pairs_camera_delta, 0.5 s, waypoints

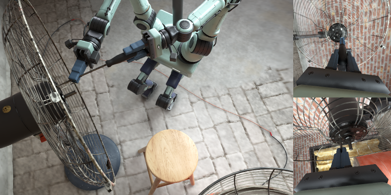R -242 -66 809, -30 87 -38, 1 40 91, 5. L -64 -150 843, -89 43 -17, -13 -60 -79, 26. Camera 1775, 1 -42 -91

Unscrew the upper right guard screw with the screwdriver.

R: position x=-1 y=+1 z=+1 rotation rx=+0.1 ry=+0.2 rz=+0.0 grip=-5 | L: position x=-2 y=+1 z=+0 grip=+12
